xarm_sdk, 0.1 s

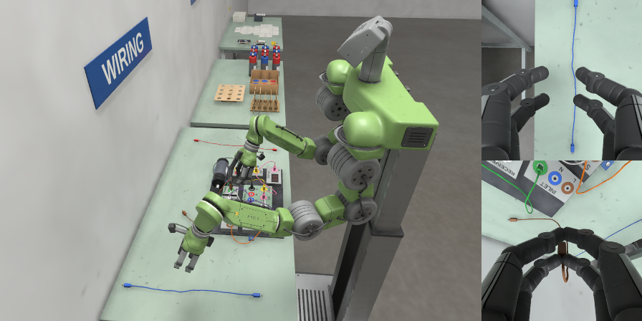R 443 -59 1044, 36 28 -89, -63 78 0, 0, tips 18 -1 145, 18 7 146, -18 8 147, -18 -8 147. L 569 335 1042, 41 0 -91, 0 -100 0, 30, tips 18 23 147, 18 -23 147, -18 -23 147, -18 23 146. Base. Camera 335 996 1925, 7 -80 -59, -100 -8 0
right.set_servo_cartesian([443.5, -58.6, 1043.6, -179.7, 27.0, -140.9])
right.set_gripper_position(0)
right.move_thumb(18.4, -1.5, 145.0)
right.move_index(18.4, 6.9, 146.3)
right.move_middle(-18.4, 7.5, 146.5)
right.move_ring(-18.4, -7.5, 146.8)
left.set_servo_cartesian([568.8, 335.3, 1042.3, -179.9, -23.9, -0.3])
left.set_gripper_position(200)
left.move_thumb(18.4, 22.8, 146.9)
left.move_index(18.4, -22.8, 146.6)
left.move_middle(-18.4, -22.8, 146.6)
left.move_ring(-18.4, 22.9, 146.3)
base.move(0.0, 0.0, 0.0)

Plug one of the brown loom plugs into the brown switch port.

right.set_servo_cartesian([422.8, -49.4, 1022.2, -179.9, 26.2, -155.9])
right.move_thumb(18.4, 34.1, 114.4)
right.move_index(18.4, -44.3, 96.8)
right.move_middle(-18.4, -43.5, 97.5)
right.move_ring(-18.4, 43.4, 96.9)
left.set_servo_cartesian([569.2, 335.4, 1042.0, -179.8, -24.0, -0.3])
left.set_gripper_position(201)
left.move_index(18.4, -22.9, 146.5)
left.move_middle(-18.4, -22.9, 146.5)
left.move_ring(-18.4, 23.0, 146.2)
